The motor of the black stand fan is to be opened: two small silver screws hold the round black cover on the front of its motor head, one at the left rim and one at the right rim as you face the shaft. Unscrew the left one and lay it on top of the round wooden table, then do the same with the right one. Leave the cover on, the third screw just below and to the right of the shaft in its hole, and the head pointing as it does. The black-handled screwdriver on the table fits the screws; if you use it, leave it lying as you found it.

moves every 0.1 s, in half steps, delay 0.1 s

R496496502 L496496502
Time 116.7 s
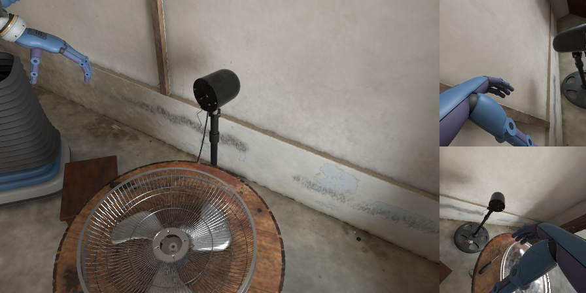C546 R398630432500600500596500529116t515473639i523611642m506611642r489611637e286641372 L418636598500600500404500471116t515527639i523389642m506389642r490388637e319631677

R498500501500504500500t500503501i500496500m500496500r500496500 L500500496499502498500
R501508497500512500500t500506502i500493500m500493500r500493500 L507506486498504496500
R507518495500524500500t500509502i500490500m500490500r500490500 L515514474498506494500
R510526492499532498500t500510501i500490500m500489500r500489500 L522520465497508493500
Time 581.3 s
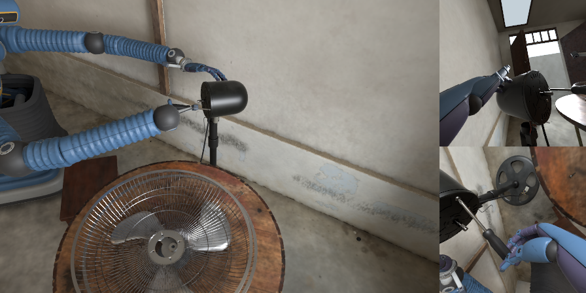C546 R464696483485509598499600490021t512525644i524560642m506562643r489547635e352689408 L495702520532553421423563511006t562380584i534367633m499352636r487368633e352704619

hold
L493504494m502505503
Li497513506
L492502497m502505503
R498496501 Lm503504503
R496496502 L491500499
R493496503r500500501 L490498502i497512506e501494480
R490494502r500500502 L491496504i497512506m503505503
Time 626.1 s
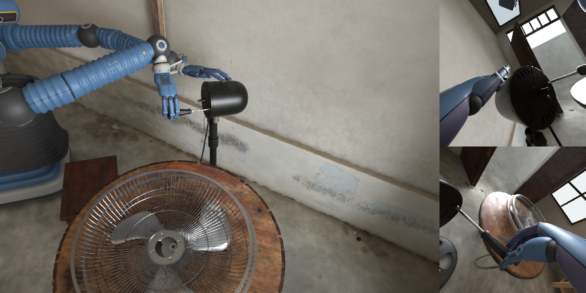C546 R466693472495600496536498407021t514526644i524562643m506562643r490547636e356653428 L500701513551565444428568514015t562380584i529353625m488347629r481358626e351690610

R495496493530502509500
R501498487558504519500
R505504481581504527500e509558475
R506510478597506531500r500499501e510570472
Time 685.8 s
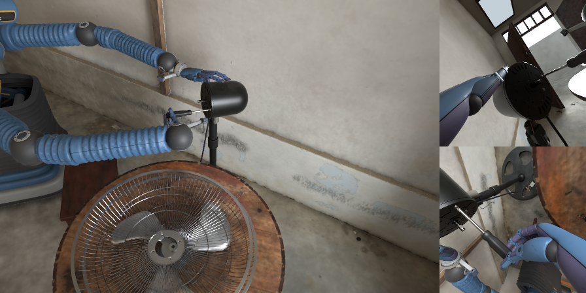C546 R467694470470496595497600504020t512528644i524563643m506563644r490547636e361688418 L498704512553568450430569519022t559379583i525343615m480340622r473351621e351689609

R510498509
L476546479
R505496507
L476546479
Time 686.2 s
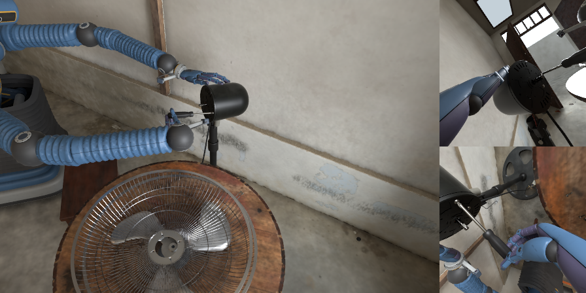C546 R468695471472496596497600504020t512528644i525563643m507564644r490549637e361688418 L498705510552569449430568520025t561379584i529341613m483338621r476349620e351689608

hold
hold
hold
hold
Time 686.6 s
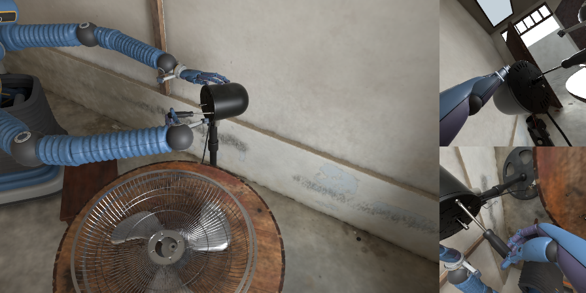C546 R468694471472496596497600504020t512528644i525563643m507564644r490549637e361688418 L497705510551569449429567520025t561380584i529341613m483338621r476349620e351689608

hold
L479548481
hold
hold
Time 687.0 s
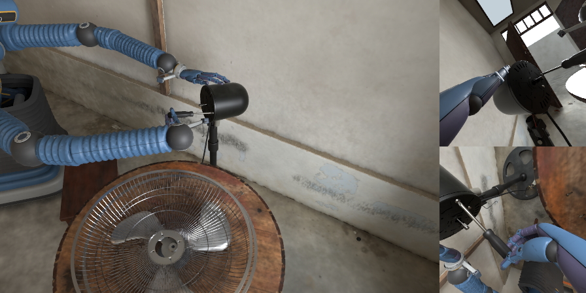C546 R468694471472496596497600504020t512528644i525563643m507564644r491549637e360688418 L497705510551569449429567520025t561380584i529341613m483338621r476349620e351689608

hold
R506498504494496496500
R507496506487496495500
R507494506484496493500
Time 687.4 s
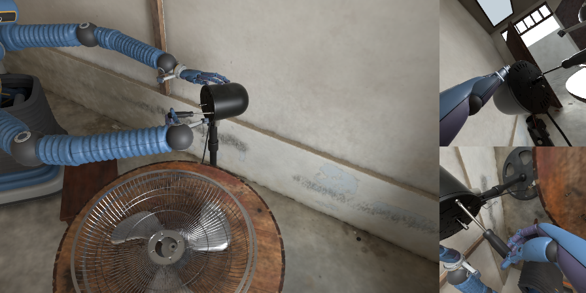C546 R468694470471497596498600502020t512528644i525563643m507564644r491549637e361688418 L497705510551569449429567520025t561380584i529341613m483338621r476349620e351689608

R507498506484496492500 L477548481
R507496506484496492500e510478520
R505494507484496493500 Le503530475
R507494506484496493500
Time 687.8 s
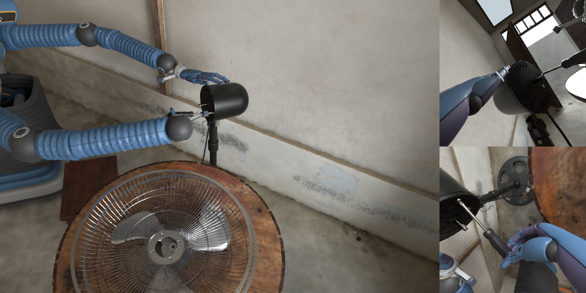C546 R468694471471509595502600491020t513529644i525563643m507564644r491549637e361684419 L497705510551569449429567520025t561380584i529341613m483338621r476349620e351689608

R507494506484496493500
R505498507489498494500
hold
hold
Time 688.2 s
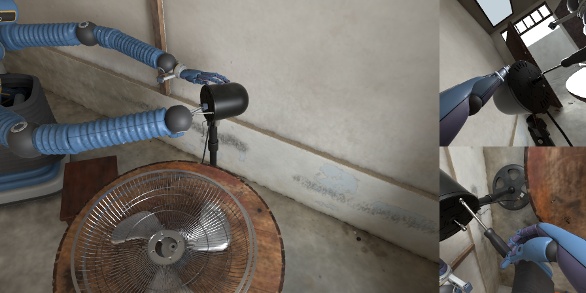C546 R468694471471519594504598481020t513529644i525563643m507564644r491549637e360680420 L497705510551569449429567520025t561380584i529341613m483338621r476349620e351688608

L478546479
hold
hold
hold
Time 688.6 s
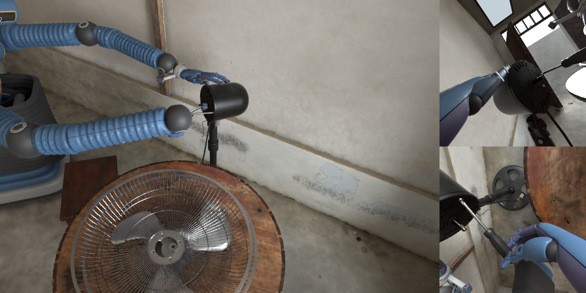C546 R468694471471520594504598481020t513529644i525563643m507564644r491549637e360680420 L497705511551569449429567520025t561380584i529341613m483338621r476349620e351688608

R506498504494496496500
R507496506487496495500
R506496508482496492500
R506496508482496492500
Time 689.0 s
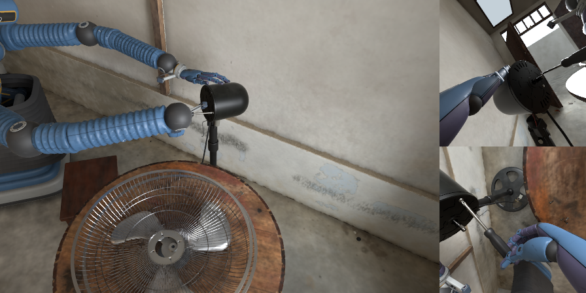C546 R468694471471523593505597477020t513529644i525563643m507564644r491549637e360679420 L497705511552569449429568520025t561380584i529341613m483338621r476349620e351688608

R507498506484496492500
R507496506482496492500
R505496507482496492500
R506496508484496492500
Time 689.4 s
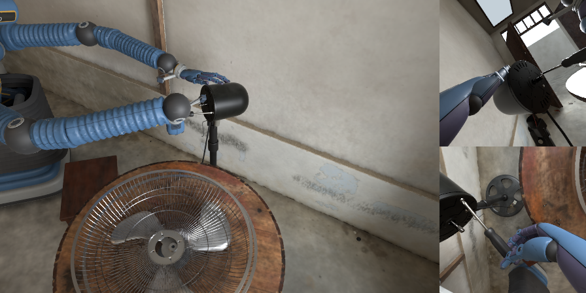C546 R468694471471535589509594466020t514529644i525564643m507564644r491549637e360676421 L497705511552569449429568520025t561380584i529341613m483338621r476349620e351688608

R507500506489496494500
hold
hold
hold
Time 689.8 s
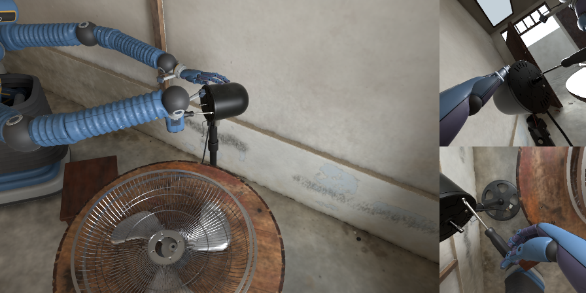C546 R468694471471542586511591460020t514529644i525564644m507564644r491549637e360674421 L497705511551569449429567520025t561380584i529341613m483338621r476349620e351688608

hold
hold
hold
R507498506491496495500
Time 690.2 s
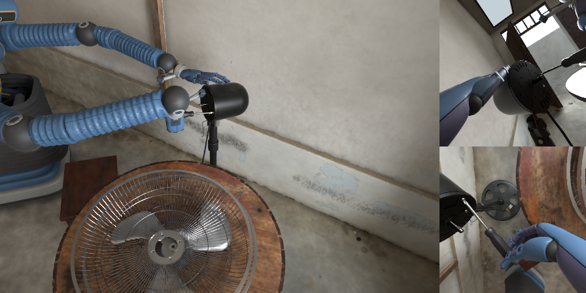C546 R468694471472542586511591460020t514529644i525564644m507564644r491549637e360674421 L497705511551569449429567520025t561380584i529341613m483338621r476349620e351688608

R507496506484496493500
R506494508482496492500
R506496508482496492500
R507498506482494492500
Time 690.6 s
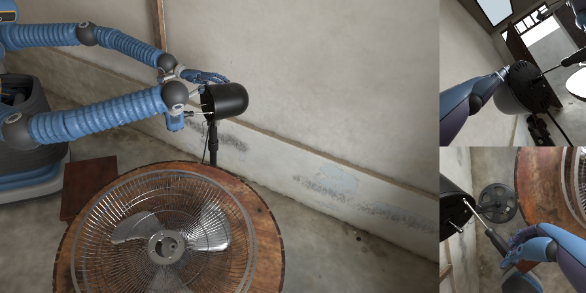C546 R468693471472549583514587453020t514529644i525564644m507564644r491549637e359672422 L497705511551569449429567520025t561380584i529341613m483338621r476349620e351688608

R507496506482494492500e505482517
R506496508482496492500e504480516
R506498508484496492500
R508500508489496494500
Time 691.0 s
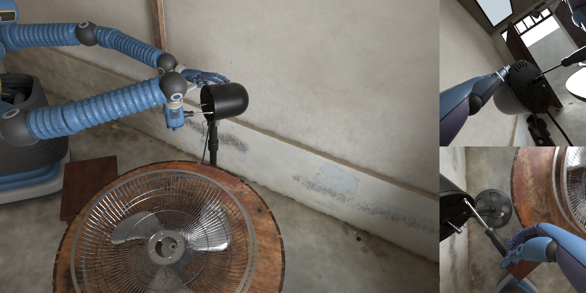C546 R468693471473559576517581443020t515529644i525564644m507564644r491548636e359668422 L498705511551569449429567520025t561380584i529341613m483338621r476350620e351688608

R507498506
hold
hold
hold
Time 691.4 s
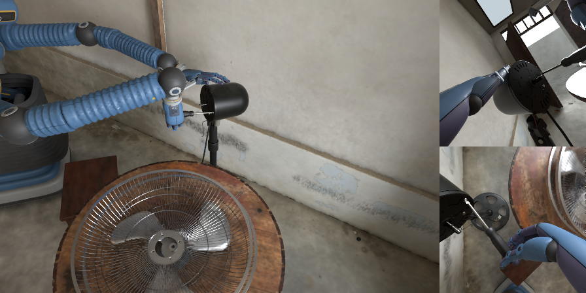C546 R468693471474563573519577440020t515529644i524564644m506564644r491547636e358667423 L498705511551569449429567520025t561380584i529341613m483338621r476349620e351688608

hold
hold
R506502504 L478544479
R504502505 L480540482492500534500
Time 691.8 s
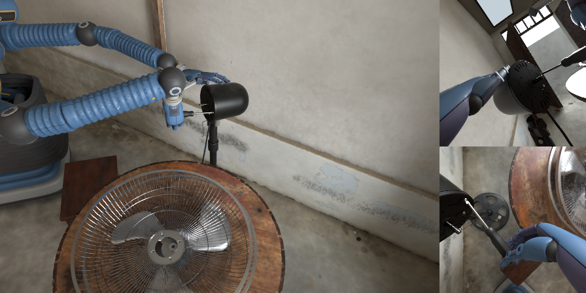C546 R468693471474563573519577439020t515529644i524564644m506564644r491547636e358667423 L498705511551569449429567520025t561380584i529341613m483338621r476349620e351688608

Rr499500499 L479538485
R502498504r498500499 L479534485490500532500
R502498504 L479532487
Rr499500499 L480530489
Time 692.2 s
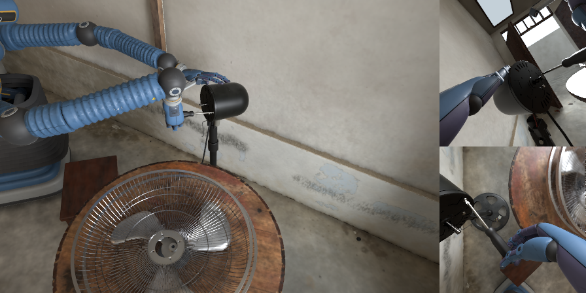C546 R468694471474563573519577440020t515529644i524564644m507564644r489547635e358668422 L498705511551569449429568519024t562380584i529342615m484339622r477351621e351688608

R499498503
Rr501500500 L480534489494500528500
hold
hold
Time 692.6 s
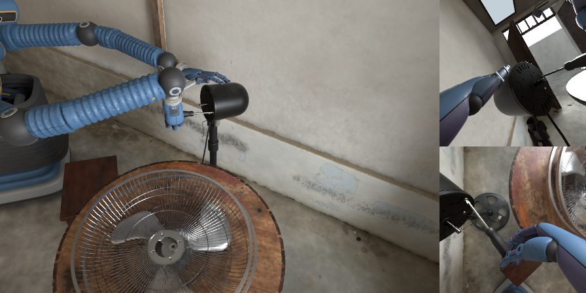C546 R468693471474563573520577440020t515529644i524564644m506564644r489547634e358667422 L497704511550569447427566518022t562380584i531345617m485341623r478352622e351688609

Rr500500501
Rr501500501
Rr501500502
hold
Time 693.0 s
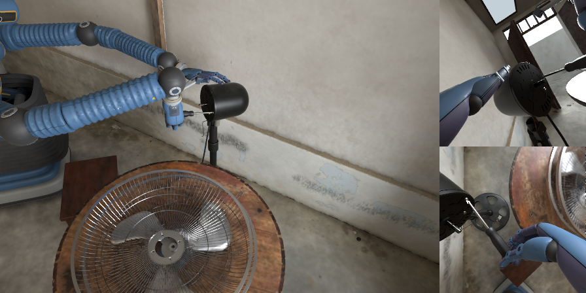C546 R468693471474563573520577440020t515529644i524564644m506564644r489547635e358667422 L497704510549569446427566517022t562380584i531345617m485341623r478352622e351688609

Rr500501501
Rr500501499
R503500503
R505500502
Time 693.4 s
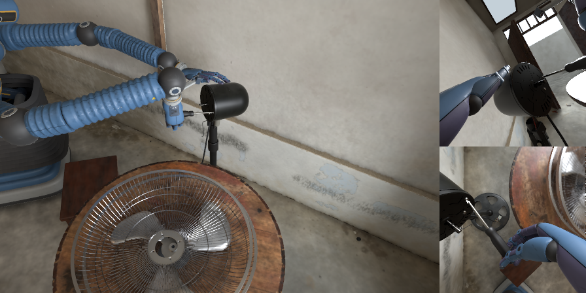C546 R468693471474563573520577440020t516529644i525564644m507563644r490547636e358667422 L497704510549569446426566517022t562380584i531345617m485341623r478352622e351688609

R506500498500498500500
R506498493500496500500
R505498491500496500500
R505498491500496500500 L483540490
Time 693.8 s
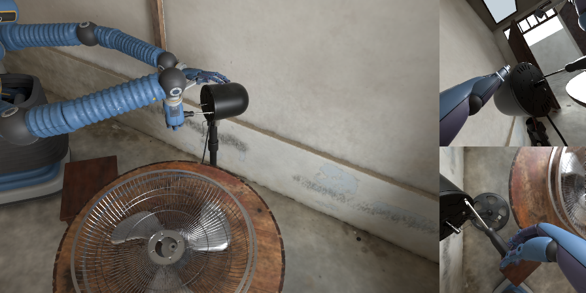C546 R468693470473563573520577440020t515529644i524564644m506564644r490547635e358667423 L497704510549568446426566516022t562380584i531345617m485341623r478352622e351688609

R506496489500496500500
R507496484500494500500
R507496486
R507496486503496501500
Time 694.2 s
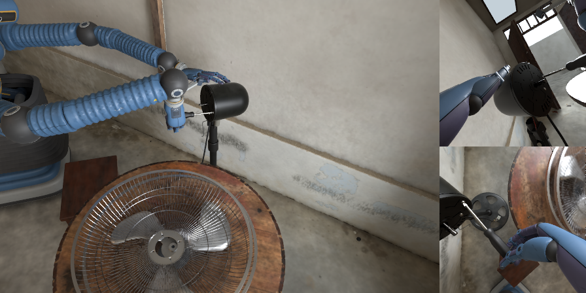C546 R469693467471563572521577440020t515529644i524564644m506564644r490547635e359667424 L497704510549568446426566516022t562380584i532345617m485341623r478352622e351688609

R507494486503496501500
R507496486500496500500 L483538490
R507494486500496500500
R506494489
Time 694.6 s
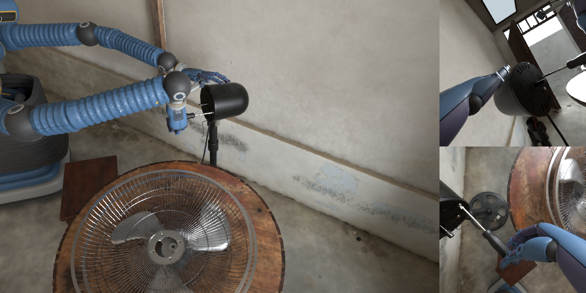C546 R470692464468562571522578442020t514529644i524564644m507564644r490547635e361667426 L497704510550568446427566517022t562380584i532345617m485341623r478352622e351688609

R506496489502496499500r499499500
R506498489r499498500
R505498491500498500500
R504496494
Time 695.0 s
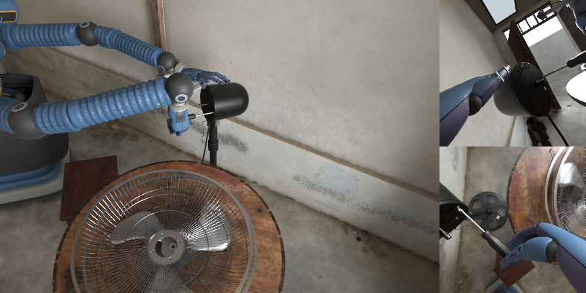C546 R471691461466562571523579443020t514529644i525564644m507564644r489547635e363667429 L497704511550568446427566517022t562380584i532345617m485341623r478352622e351688609

Rr501500500
Rr501501500
hold
hold
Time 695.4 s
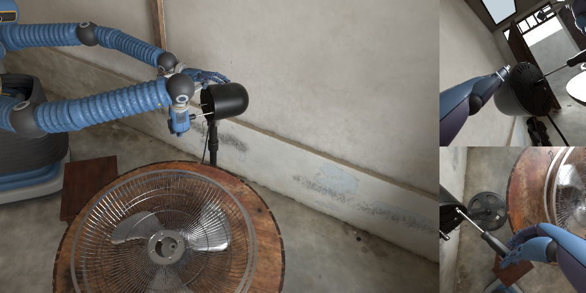C546 R472691461465562571523579443020t514529644i525564644m507564644r490546635e363667430 L497704511550568447427566517022t562380584i532345617m485341623r478352622e351688609

hold
hold
hold
R501500502
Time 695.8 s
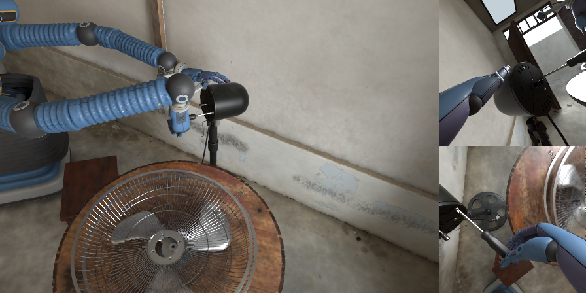C546 R472691461465562571523579443020t514529644i525564644m507564644r490546635e363667430 L497704511550568447427566517022t562380584i532345617m485341623r478352622e351688609

hold
R503498503
R506498504
Rr499501501
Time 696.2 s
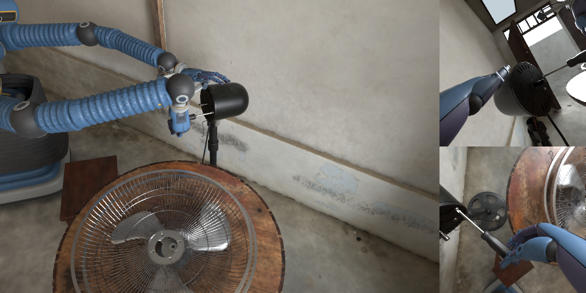C546 R472691461465562571523579443020t514529644i525564644m506564644r490546635e363667430 L497704511550568447427566517022t562380584i531345617m485341623r478352622e351688609

R504500505
R504500505r499502501
L482538488
Rr501502500
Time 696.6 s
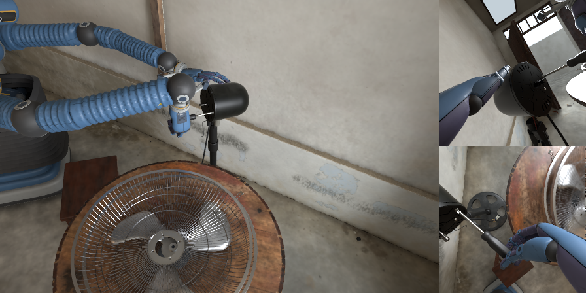C546 R472691461465562571523579443020t513529644i524564644m506564644r489547636e364667431 L497704510550568446427566517022t562380584i531345617m485341623r478352622e351688609

hold
hold
R504496505494500496500r500499500
R504496505485498491500r500498500e498486505
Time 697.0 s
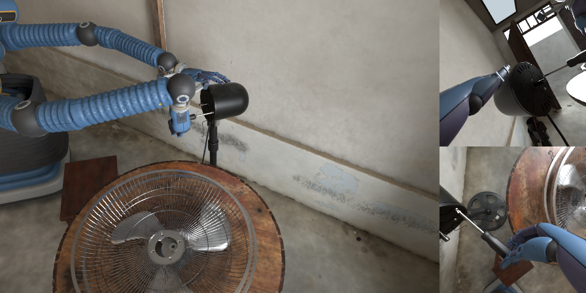C546 R472691461465562570523579443020t513529644i524564644m506564644r490548635e364667431 L497704511550568447427566517022t562380584i531345617m485341623r478352622e351688609

R503496507480498489500r500497500
R502494510481500491500r500497500
R503496507489500494500r500497499
L482538488
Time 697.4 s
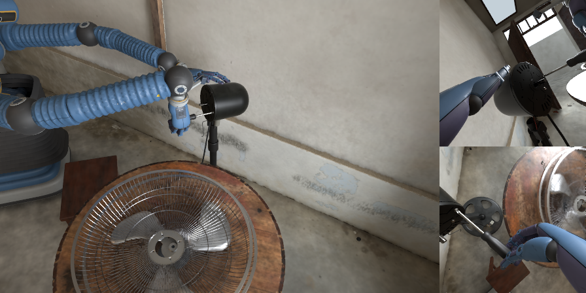C546 R472691461467571562527570434020t513529644i524564644m506564644r489546636e362664430 L497704511550568447427566517022t562380584i531345617m485341624r478352622e351688609

hold
hold
hold
R503496507491500495500
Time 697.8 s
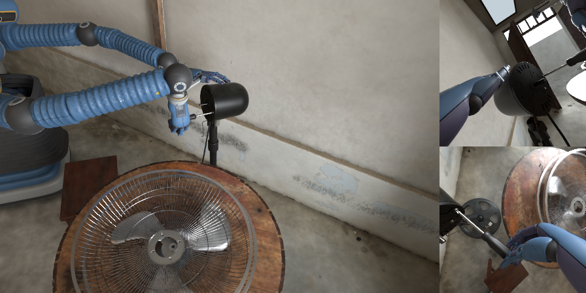C546 R472691461468573561528568433020t513528644i524564644m506564644r489546636e362663430 L498704511550568447427567517022t562380584i531345617m485341624r478352622e351688609

R503496507484498492500
R501494508481498491500
R503498507483498490500
R503496507488500492500
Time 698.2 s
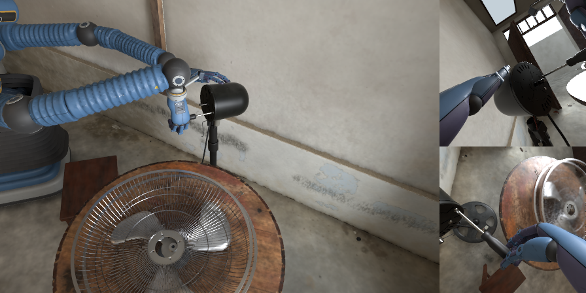C546 R472691461470579553531561427020t513528644i524564644m506564644r489546636e361661429 L498704511550568447427567517022t562380584i531345617m485341624r478352622e351688609

hold
hold
hold
hold
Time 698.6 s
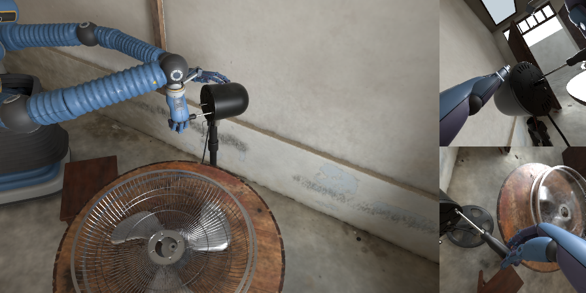C546 R472691461472583549533556424020t513528644i524564644m506563644r489546636e360660428 L498704511550568447427567517022t562380584i531345617m485341624r478352622e351688609

R504498505494498496500
R501500508485498491500
R502496510481498491500
R503494507481498491500e499488507
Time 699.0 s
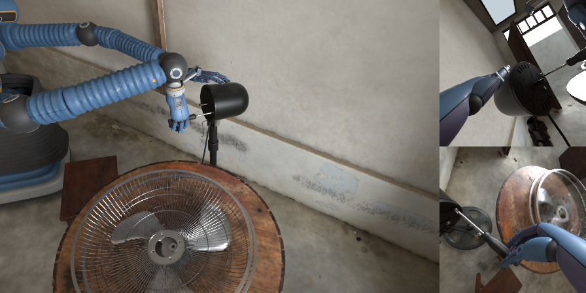C546 R472691461474586544535551422020t513528644i524563644m506564644r489546636e359660428 L498704511550568447428567517022t562380584i531345617m485341624r478352622e351688609

R503496507e501490508
hold
R504498505499500498500
hold
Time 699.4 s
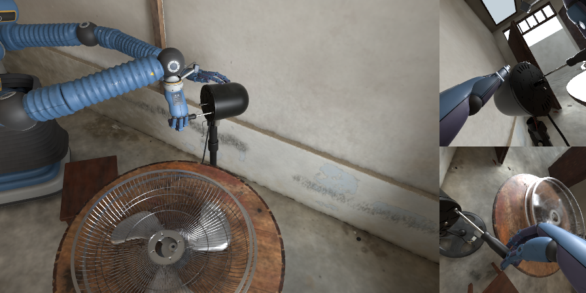C546 R472691461476590537537543418020t513528644i524563644m506564644r489546636e358657428 L498704511550568447427566517022t562380584i531345617m485341624r478352622e351688608

hold
hold
R501498508491500495500
R501496508484498492500
